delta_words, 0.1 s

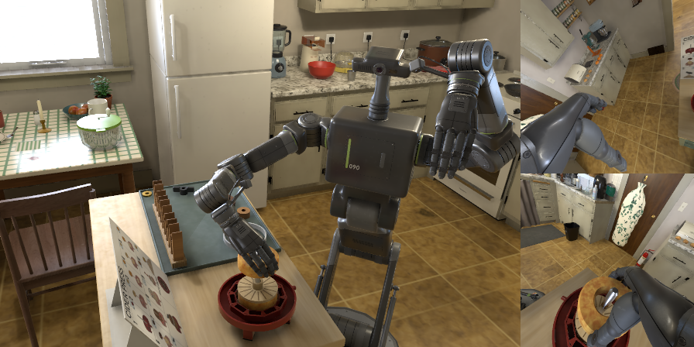R 18 790 1015, 27 94 21, 66 -1 -75, 96, tips 15 -14 121, 21 107 122, 4 107 126, -13 103 122, -28 103 103. L 388 409 870, 0 100 0, 40 0 92, 96, tips 15 12 123, 21 -106 124, 4 -106 125, -13 -107 122, -28 -104 102. Base. Camera 999, 1 46 89, 100 -3 0

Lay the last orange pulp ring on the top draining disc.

R down 43 close 5t498515503i499491503m500489501r502495501l500499500 L away 1 B500500500
